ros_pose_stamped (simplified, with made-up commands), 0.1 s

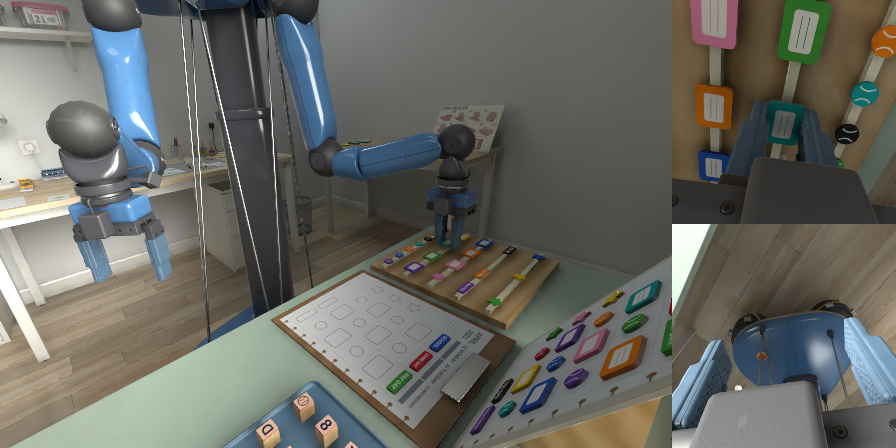R 500 -27 117, 0 0 -100, 0 -100 0, 94. L 252 553 38, 0 0 -100, -71 -71 -1, 27. Base. Camera 936 339 362, -93 -6 -37, -5 100 -5
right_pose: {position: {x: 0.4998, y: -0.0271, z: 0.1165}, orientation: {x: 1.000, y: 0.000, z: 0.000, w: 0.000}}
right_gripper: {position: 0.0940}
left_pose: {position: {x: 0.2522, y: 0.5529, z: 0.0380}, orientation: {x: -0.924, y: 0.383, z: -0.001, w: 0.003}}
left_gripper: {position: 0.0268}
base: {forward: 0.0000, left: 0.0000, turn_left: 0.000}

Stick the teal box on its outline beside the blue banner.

left_pose: {position: {x: 0.2685, y: 0.5454, z: 0.0527}, orientation: {x: -0.924, y: 0.383, z: -0.001, w: 0.003}}
left_gripper: {position: 0.0000}
base: {forward: 0.0000, left: -0.0001, turn_left: 0.000}
